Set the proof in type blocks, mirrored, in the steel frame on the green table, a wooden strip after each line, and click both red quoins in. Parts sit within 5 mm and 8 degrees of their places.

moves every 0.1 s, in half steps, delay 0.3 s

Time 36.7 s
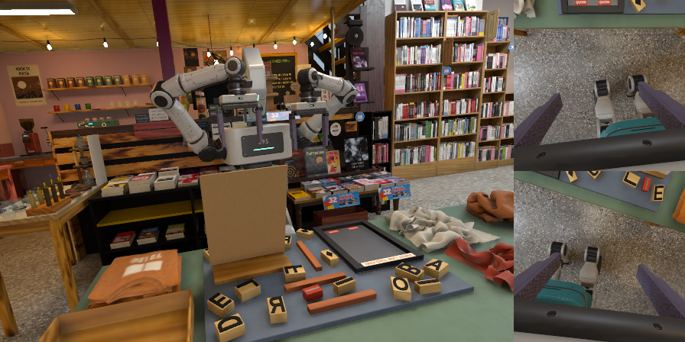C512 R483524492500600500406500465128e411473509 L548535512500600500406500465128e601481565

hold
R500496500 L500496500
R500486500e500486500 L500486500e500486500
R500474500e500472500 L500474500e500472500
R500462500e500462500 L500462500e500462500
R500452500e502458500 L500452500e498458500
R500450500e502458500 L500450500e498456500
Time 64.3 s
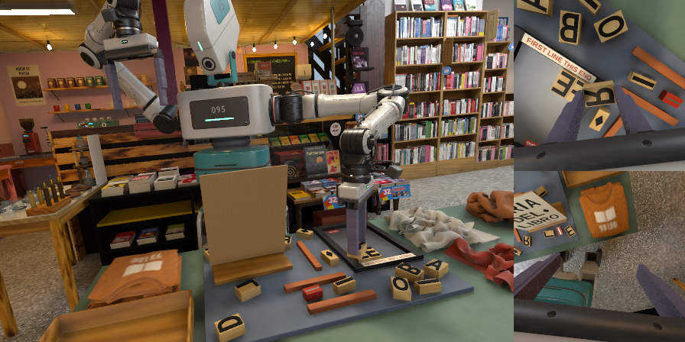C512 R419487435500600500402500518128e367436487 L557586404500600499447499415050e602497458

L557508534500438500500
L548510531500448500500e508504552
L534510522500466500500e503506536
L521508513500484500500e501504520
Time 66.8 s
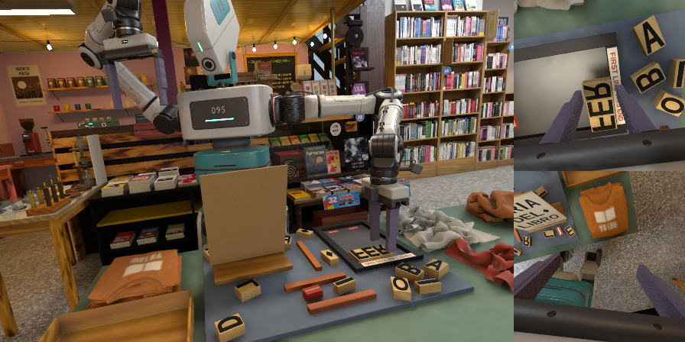C512 R419487436500600500402500518128e367436487 L577590415500600499518499402056e607497478

L511496453500566498500
L513498451500566500500
L512500449500566500500
L512500449500566498500
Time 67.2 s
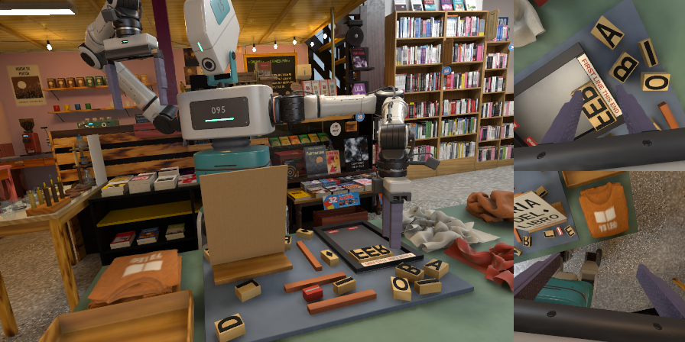C512 R419487435500600500402500518128e367436487 L579586406500600499475499403056e607497474

L512502449500566498500
L514502449500566500500e485494455
L514502447500566500500e483492453
L512504447498564500500e483498455
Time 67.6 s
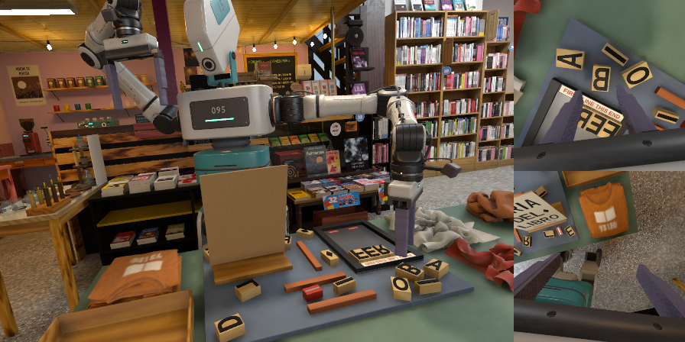C512 R419487435500600500402500518128e367436487 L582586395500600500431500428056e604497465

L511508453498556500500e481502461
L509508461498546498500
L508510473500530498500
L505512482500516500500
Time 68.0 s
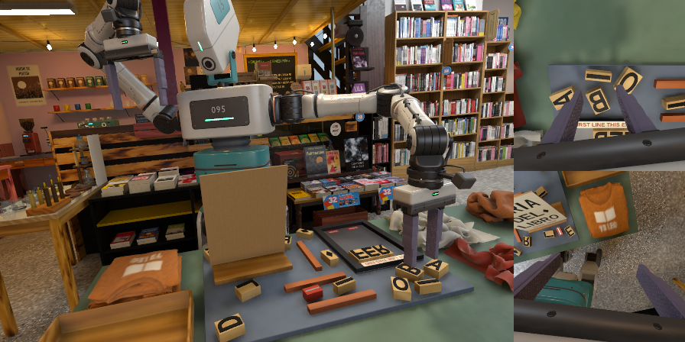C512 R419488435500600500402500518128e367436487 L584587383499600500405499469056e600497455

hold
L500502498
hold
hold
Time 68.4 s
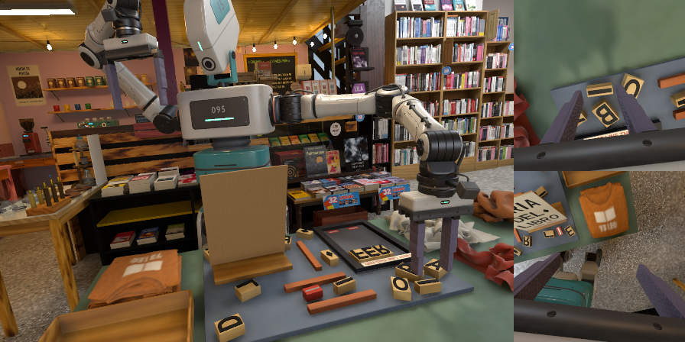C512 R419487435500600500402500518128e367436487 L586589378500600500401500489056e597497449

L500526502500502498500
L500548502
L500546502500502500500
L500532500500500500490
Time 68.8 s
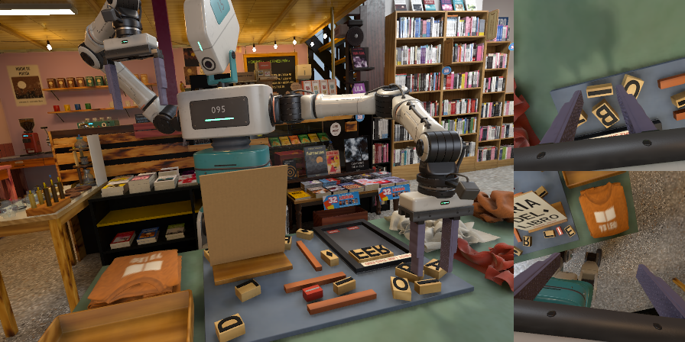C512 R419487435500600500402500518128e367436487 L586589378500600500401500489056e597497448

L500516500
L500504500500498500500
hold
hold
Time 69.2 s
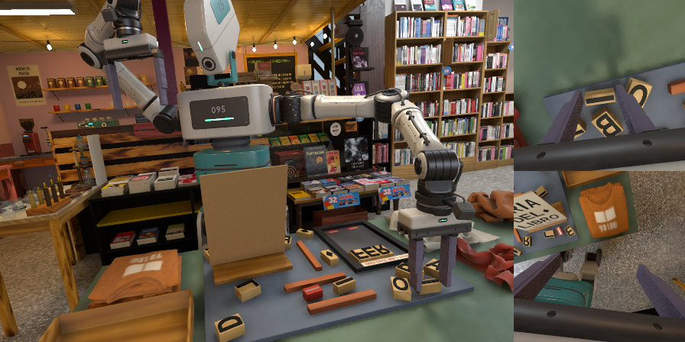C512 R419487435500600500402500518128e367436487 L586598378501600500401501490056e595500446

L500500500500500500495
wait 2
L500468500
L500438502500496500500
L499440514500478500500
L500458528500460500500
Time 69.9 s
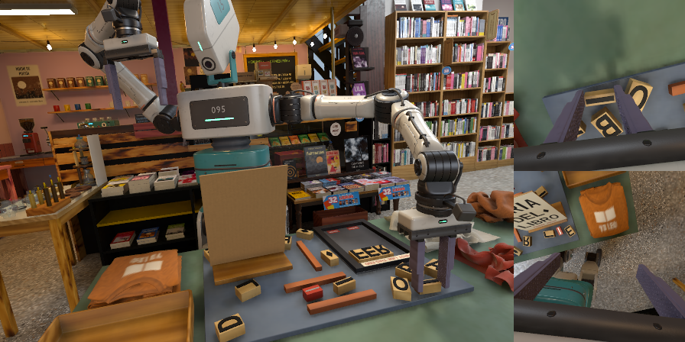C512 R419487435500600500402500518128e367436487 L586599378501600500401501489050e595500446

L501476538500446502500
L499490548500438502500
L500496552500434500500
L500500552500434500500
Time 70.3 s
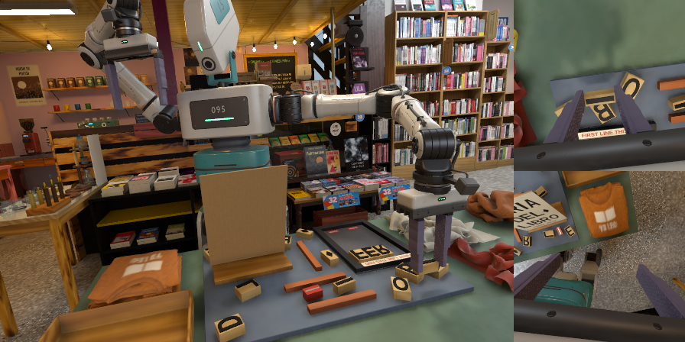C512 R419487435500600500402500518128e367436487 L586587381501600499404501473050e599497452

L500502552500434502500
L498504554502434502500
L500504556502434500500
L500504556500434500500
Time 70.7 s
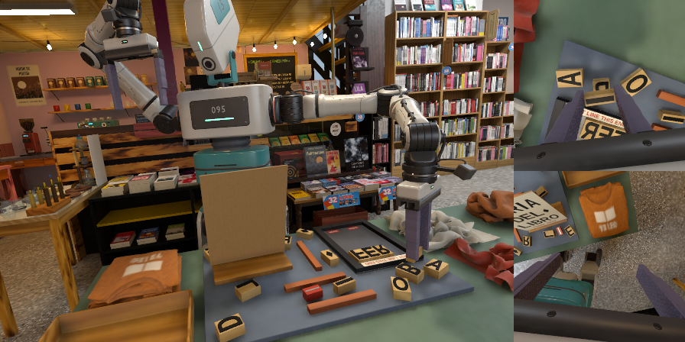C512 R419487435500600500402500518128e367436487 L586585392501600499428500430050e604497463

L498506556500434502500e510506553
Re502504500 L500506556500436502500e508510552
L500508550500444500500e503506546
L499510540500454500500e502502534
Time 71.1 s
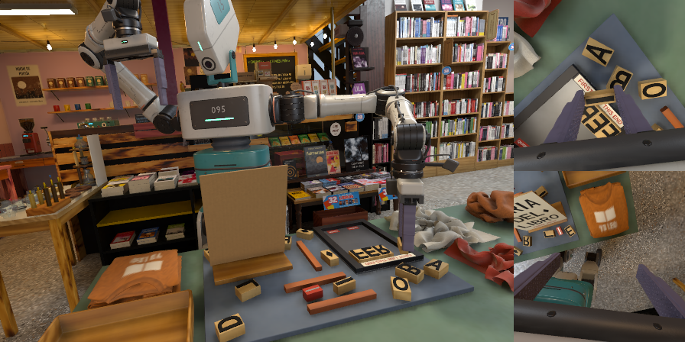C512 R419487435500600500402500518128e367436487 L586586405501600499471500404050e606497474

L500514530502470502500
L501512518502484502500
L499508508500494500500
hold
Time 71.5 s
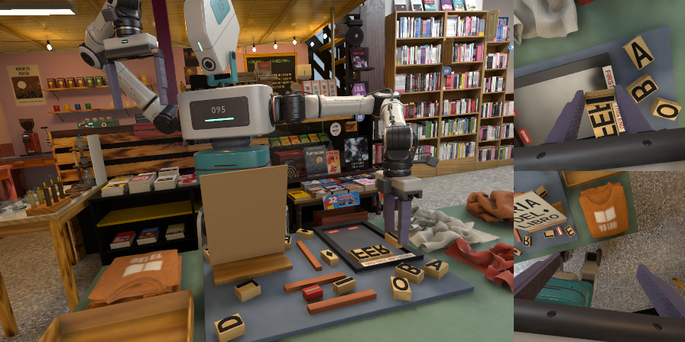C512 R419487436500600500402500518128e367436487 L585588416501600499514499401050e608498484

hold
hold
L502524500
L500546500
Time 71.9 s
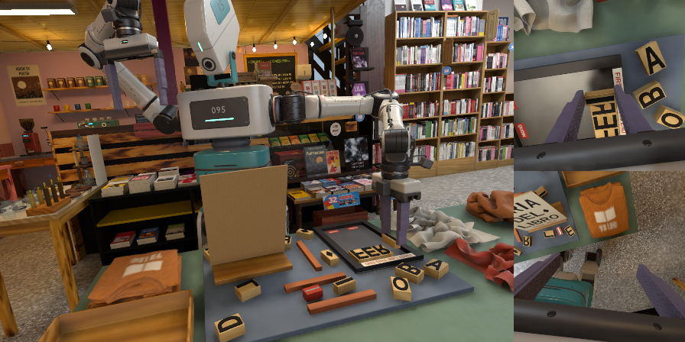C512 R419487435500600500402500518128e367436487 L585590418500600500521500402050e608498486

L498538496
L495520492500500500510
L496506494500498500506
hold
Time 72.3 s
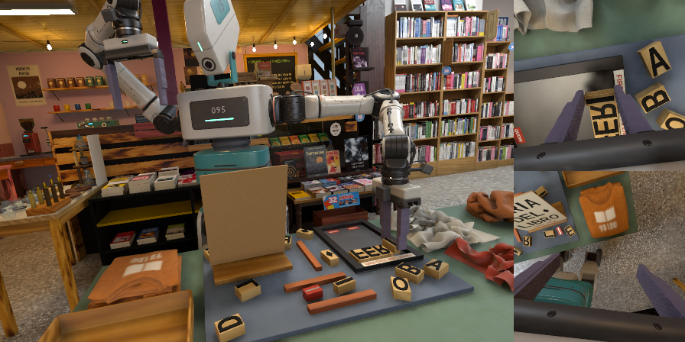C512 R419487435500600500402500518128e367436487 L585595418500600500521500402050e608498483

hold
hold
hold
hold
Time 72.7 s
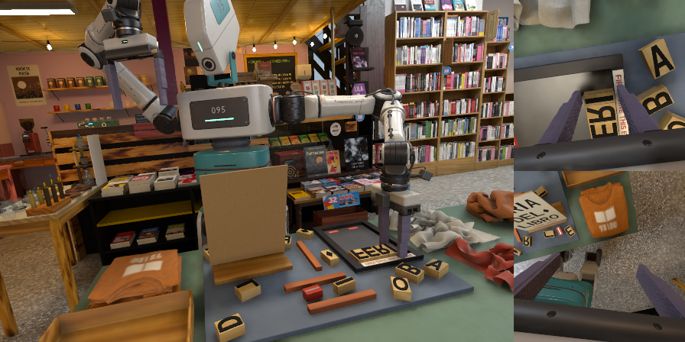C512 R419487435500600500402500518128e367436487 L585597417500600500522500402060e607498481

hold
L500474500
L502450498500504500500
L507448489500522500500
L517458479500542500503
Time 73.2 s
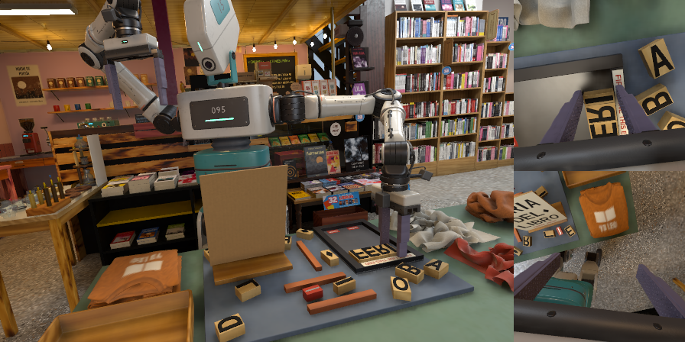C512 R419487435500600500402500518128e367436487 L585597417500600500522500402056e608498481

L524474468500556500500
L527490462500564500500
L529498458500568500500
L531500456500568498500
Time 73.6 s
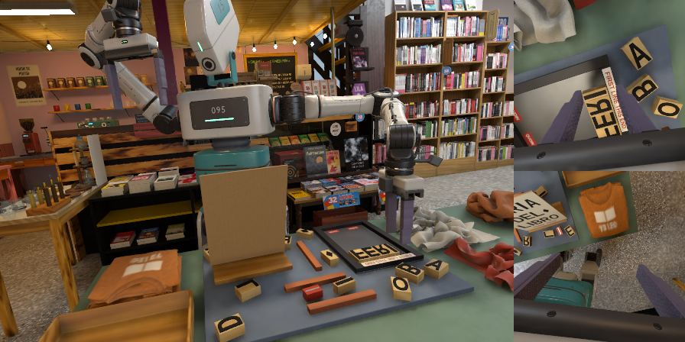C512 R419487435500600500402500518128e367436487 L587586414500600499500499400056e608498484

L533502458500568498500
L531504458500566500500
L527508460500558500500
L524510468500548498500
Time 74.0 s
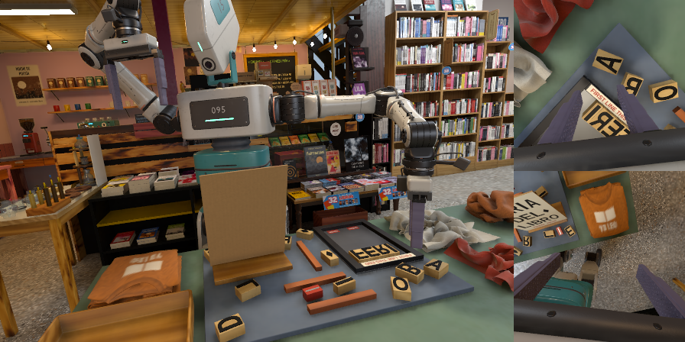C512 R419487435500600500402500518128e367436487 L594586405500600500450500413059e607497477

L517512479500532498500
L511512485498516500500
L506508494498506500500
hold
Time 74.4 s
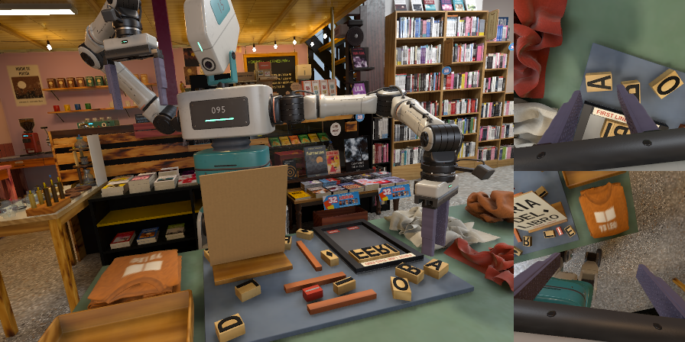C512 R419487435500600500402500518128e367436487 L600587397500600500420500440059e605497469

hold
hold
L500526500
L498550502
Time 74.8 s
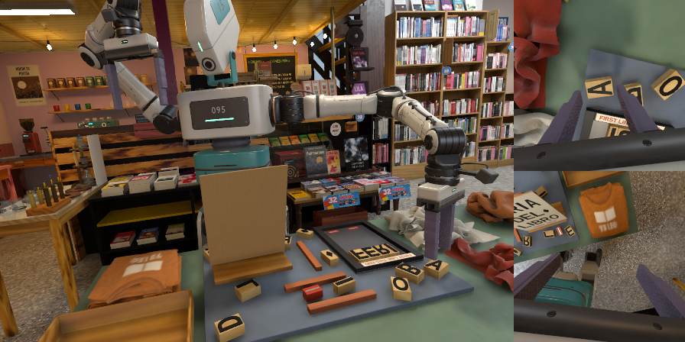C512 R419487435500600500402500518128e367436487 L601589395500600500417500444059e605498467

L498546502500498500500
L500530500500498500487
L500514500500502500500
hold
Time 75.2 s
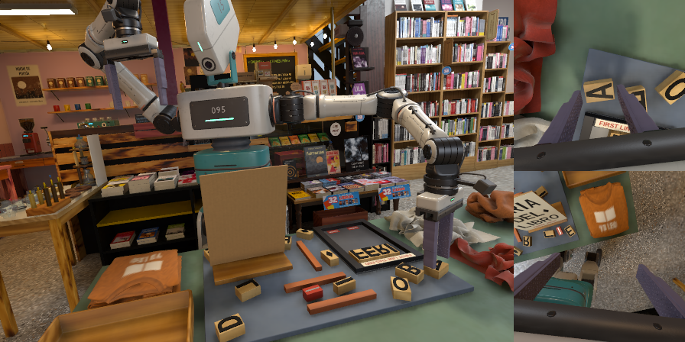C512 R419487435500600500402500518128e367436487 L600596396500600500417500444059e604498465

hold
L500500500
hold
hold
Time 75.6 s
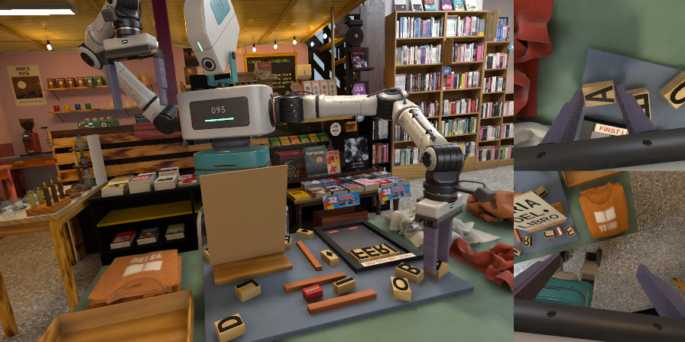C512 R419487435500600500402500518128e367436487 L600598396500600500417500444050e604499464

L500500500500500500495
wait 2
L500468500
L500440500500504500500
L496440506500522500500
L493458515502542500500
L491478521502556500500
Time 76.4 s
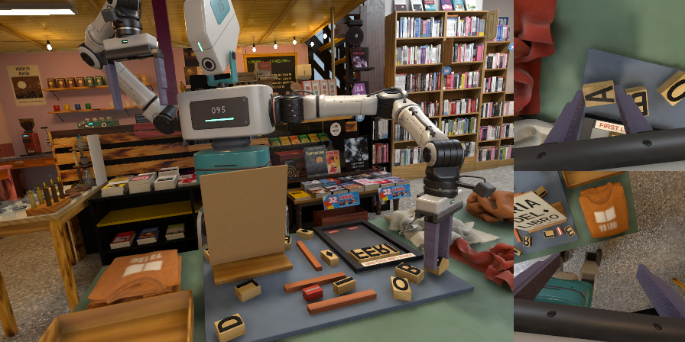C512 R419487435500600500402500518128e367436487 L601594396500600499417500444050e604498465

L490490523500562500500
L488496527500566500500
L490498527500566500500
L490500527502566500500
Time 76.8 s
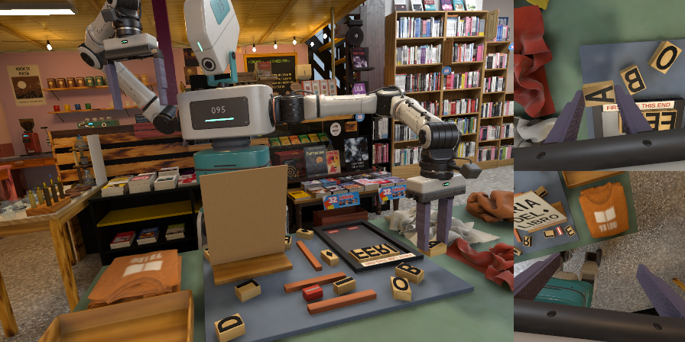C512 R419487435500600500402500518128e367436487 L599586399500600500403500476050e606497470

L488502527502566500500
L488502527500566500500
L486502527500566502500
L488504529500566502500e504502524
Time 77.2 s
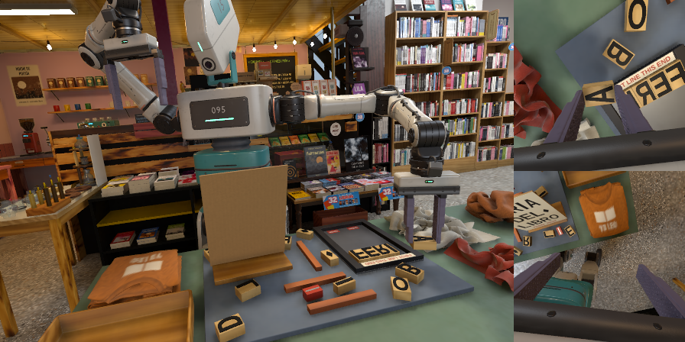C512 R419487435500600500402500518128e367436487 L596585405501600500404500527050e607497476

L488504529500566500500e504502526
L488506529500564500500e504500526
L486506529500564500500e504498522
L488508525500556500500e503498520
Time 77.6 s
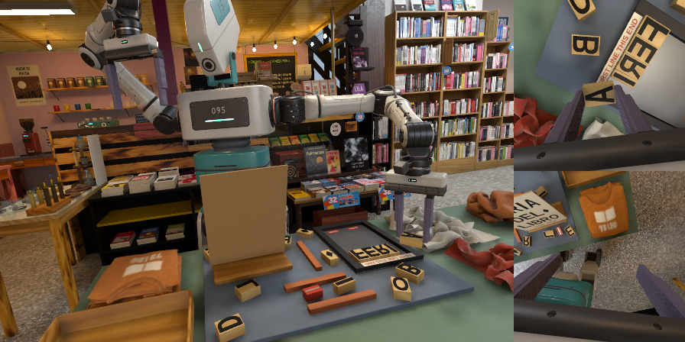C512 R419487435500600500402500518128e367437487 L594586411500600500429500570050e608496481

L491510521500544500500e503498514
L493512517502530500500e503498508
L497512510500518500500e500500504
L498508504500508500500
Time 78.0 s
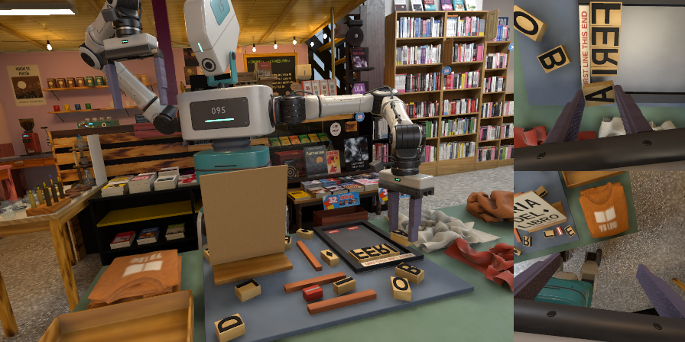C512 R419487436500600500402500518128e368437487 L591588417500600500467500594050e608496486

hold
hold
hold
L500512502
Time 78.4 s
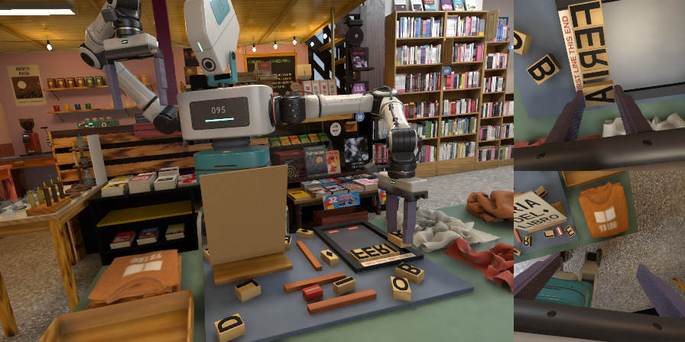C512 R419487435500600500402500518128e367436487 L590590419500600500479500598050e608496487

L498524502
L496522500
L496512498
L498512498
L500518500
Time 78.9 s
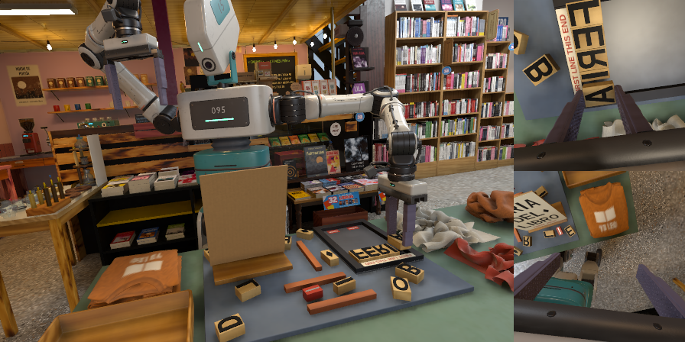C512 R419487435500600500402500518128e367436487 L590592419500600500479500598050e608496486

L502516498
L502512494500500500510
L502506494500500500506
hold
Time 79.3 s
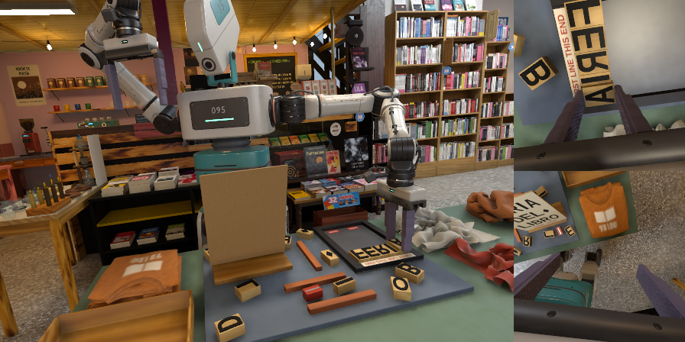C512 R419487435500600500402500518128e367436487 L589596419500600500478500598050e608496484

hold
hold
hold
hold
